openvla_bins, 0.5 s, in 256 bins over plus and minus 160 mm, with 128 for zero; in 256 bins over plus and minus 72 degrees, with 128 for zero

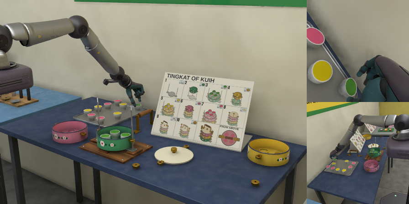R -88 -1 2040, 32 90 30, 36 -40 84, 32, tips 15 14 124, 15 79 125, 6 43 74, -10 40 66, -21 39 60. Base. Camera 659, -1 -95 -30

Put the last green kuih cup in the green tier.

128 138 132 128 128 128 84 128 128 128 128 128 128 128 128 128 128 128 128 128 128 128 128 128 128
